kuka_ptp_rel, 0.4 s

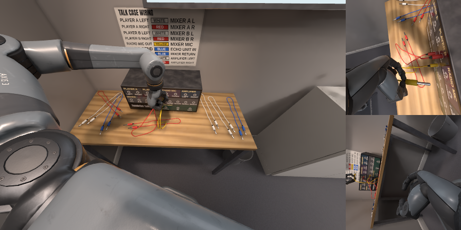R joints -52 24 -27 73 -26 68 126, 81 -142 731, 21 96 19, 87 -10 -48, 12, tips 18 26 108, 26 66 109, 6 44 75, -13 40 67. L joints 81 86 -86 113 -82 75 -1, 483 218 1012, 44 -41 -80, 58 -55 60, 0, tips 16 -35 108, 24 -50 109, 6 -45 66, -13 -42 58. Torso joints 693. Base. Head 21 52. Camera 119 28 1440, 57 22 -79, 36 -93 0

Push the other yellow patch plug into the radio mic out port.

R: GRIP(12.9)
L: PTP_REL {A1 -5.83, A2 -0.54, A3 -1.09, A4 -2.46, A5 -0.04, A6 -9.98, A7 2.82}
L: SET_middle({middle_x 0.0, middle_y 1.3, middle_z 2.1})
L: SET_ring({ring_x 0.0, ring_y 1.1, ring_z 2.0})
